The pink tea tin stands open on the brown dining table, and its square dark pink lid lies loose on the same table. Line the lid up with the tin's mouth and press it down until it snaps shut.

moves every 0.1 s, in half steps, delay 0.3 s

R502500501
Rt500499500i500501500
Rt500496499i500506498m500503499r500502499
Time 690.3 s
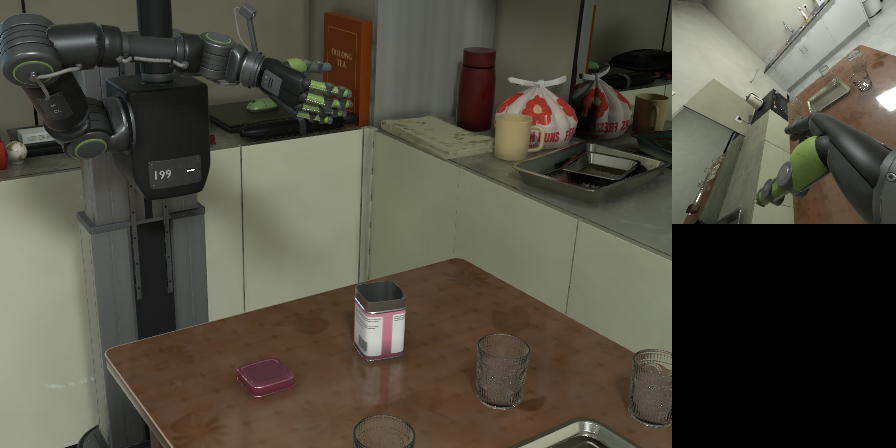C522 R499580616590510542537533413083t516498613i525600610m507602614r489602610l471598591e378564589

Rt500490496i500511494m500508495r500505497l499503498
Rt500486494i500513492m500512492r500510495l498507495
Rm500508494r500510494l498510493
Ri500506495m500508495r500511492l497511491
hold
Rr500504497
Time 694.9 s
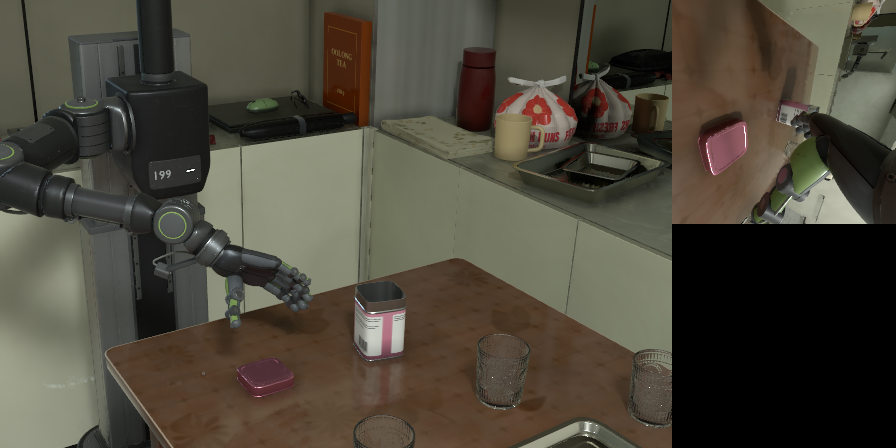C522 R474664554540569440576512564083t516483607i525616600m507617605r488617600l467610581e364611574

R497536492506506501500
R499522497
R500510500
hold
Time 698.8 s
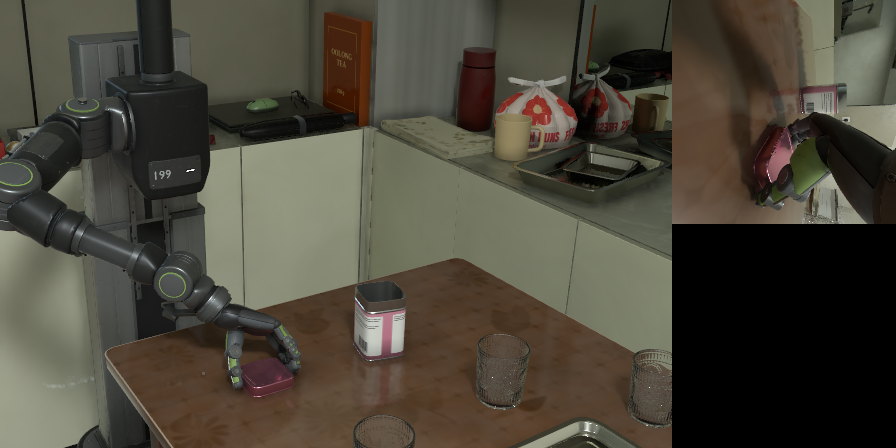C522 R473686551530581449586500551081t516497612i524597610m506592614r489591611l472588596e369619574

hold
hold
R502488501t502524501
R504474502
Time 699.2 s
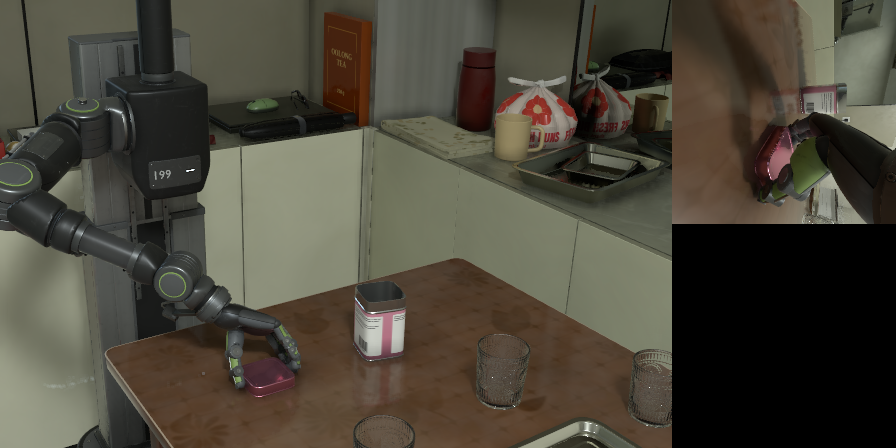C522 R473686551530581449586500551078t515500613i524595611m506592614r489589611l472586596e369619574

R511450505500502500500
R519432512502504501500
R533418519503506503500
R547418527502508505500
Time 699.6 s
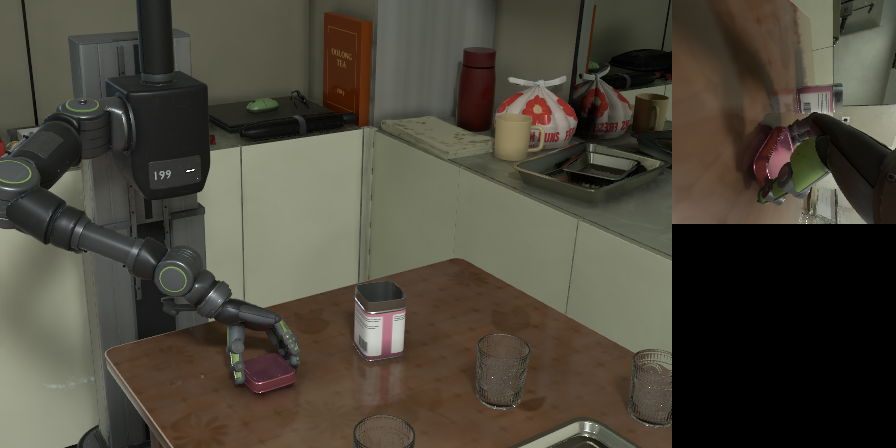C522 R473683551530581449586500551077t516500613i525595611m506592614r489588611l472585597e369618574

R561422535502510505500e548478490
R567432540501512507500e565480491
R573442543502512505500e579482495
R580450546502510505500
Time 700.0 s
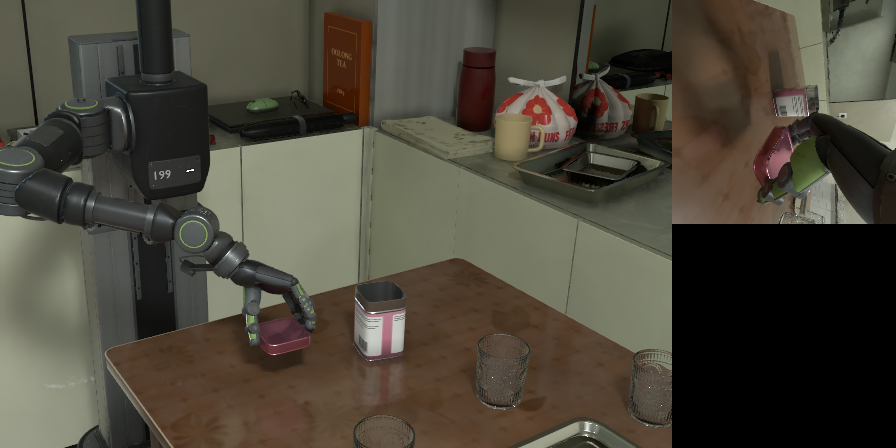C522 R481666556525583449589502547077t516500613i525595611m506592614r489588611l472585597e372612572

R584460548502510505500
R587470551502510505500
R589480552502510505500
R587486551502510505500
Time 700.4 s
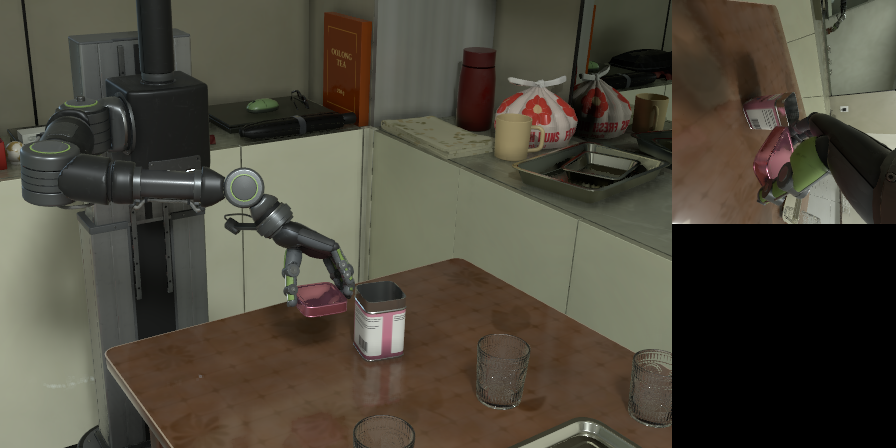C522 R497655564517585449592505539077t516500613i525595611m506592614r489588611l472586596e387608571

R577498544501508503500
R560506537500506500500
R540510524500504500500
R522510514
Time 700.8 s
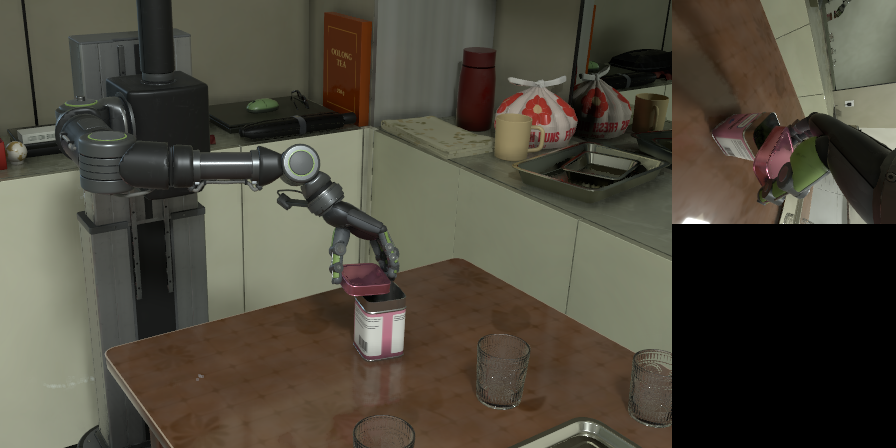C522 R515651574509586450594509532077t516500613i525595611m506592614r489588611l472586596e409605577

R510506507t503524501m500486500
hold
hold
R499500502
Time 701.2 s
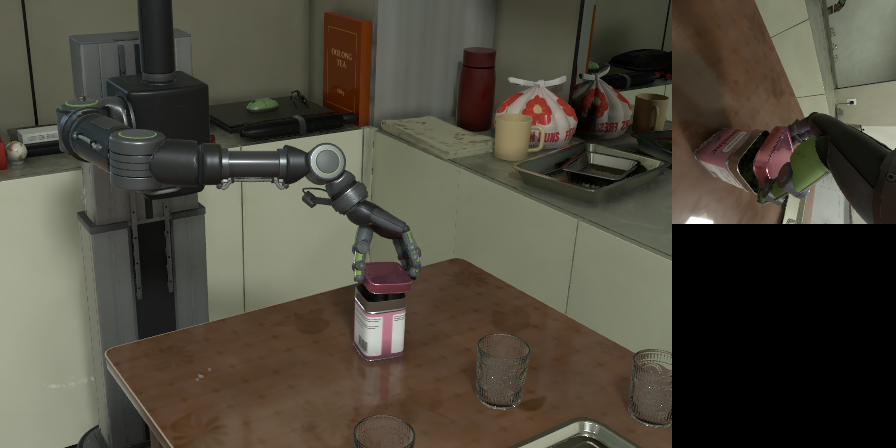C522 R523653579507586450595509530077t516500613i525595611m506592614r489588611l472586596e419606582

hold
hold
hold
hold
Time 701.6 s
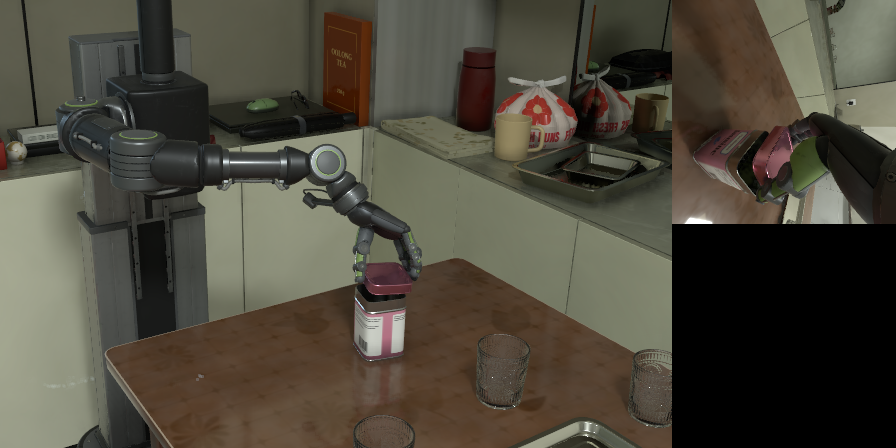C522 R523654579508586450595509530077t517499614i525595611m507592614r489588611l472586596e420606583

Rt500524501
R497498501
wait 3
R497500501
R495504498498496499500
R493506497496494498500
R493508497496496498500
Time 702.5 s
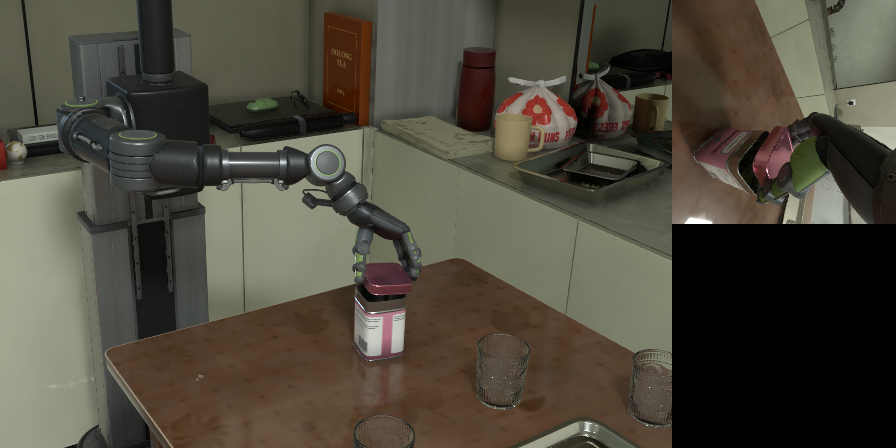C522 R523654579508586450595509530077t516499613i525594611m507592614r489588611l472586596e419606582

R496508500
R497508501
R495506502
R491504505
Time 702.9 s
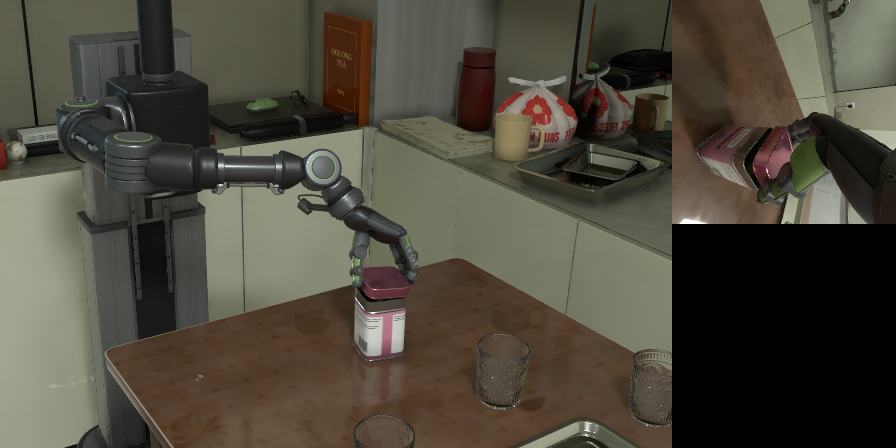C522 R522655578510585449594509532077t516499613i525594611m507592614r489588611l472586596e418607581

R491504505
R494504504498500499500
R498506504497498497500
R498508504496498494500e488558497
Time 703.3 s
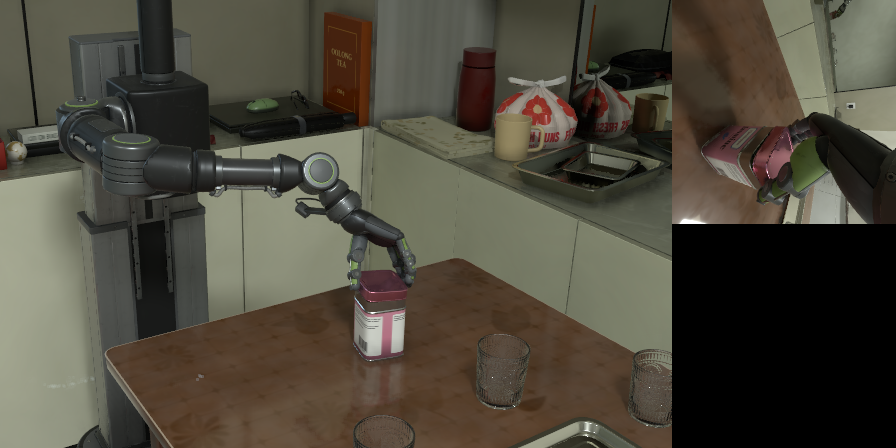C522 R520657578510585449594508532077t516500613i525594611m507592614r489588611l472586596e417607581

R499508502495500491500e487570499
R498510499496502489500e487558501
R499508502494500489500e484546502
R498508504495500491500e488540503
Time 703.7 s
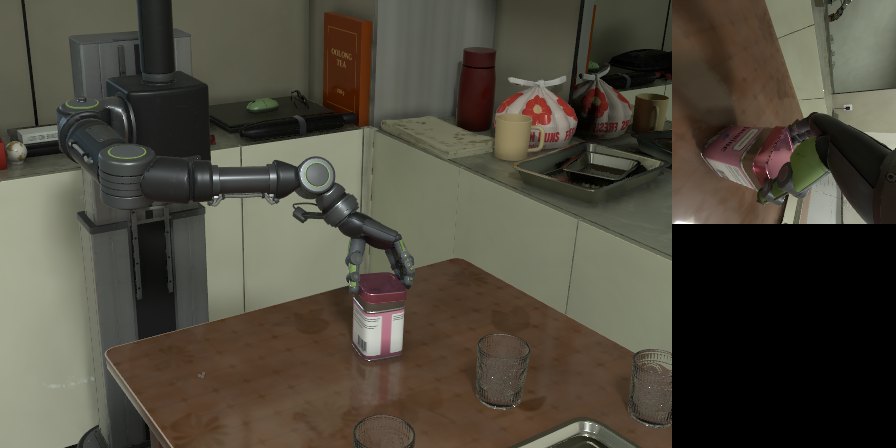C522 R520658579513584447594506533077t516499613i525594611m507592614r489588611l472586596e415612580

R497504501496500494500e490526502
Re497508501
R499500502
hold
